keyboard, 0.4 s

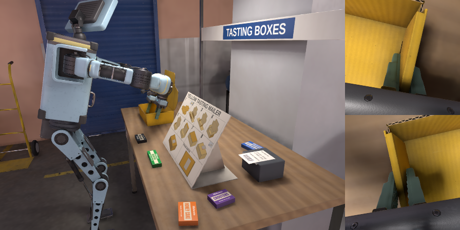R -120 469 1400, -33 94 -9, -32 -2 95, 14. L -205 501 1644, -36 93 -12, -31 1 95, 9. Base. Camera 1326, -1 31 95, 100 4 0

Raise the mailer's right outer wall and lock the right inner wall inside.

R> x10 L> x9
